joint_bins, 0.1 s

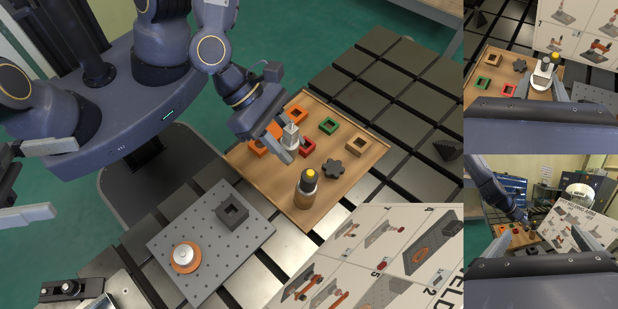R joints 34 0 1 134 77 74 21, 373 -175 285, 56 83 -7, 81 -52 27, 110. L joints -1 30 24 124 72 -50 116, 504 143 134, 70 16 -69, 21 -98 -1, 35. Torso joints 399. Camera 691 -108 625, -44 29 -85, 67 74 -10

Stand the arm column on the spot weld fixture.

128 128 128 128 128 128 128 255 117 137 131 123 134 118 132 0 128
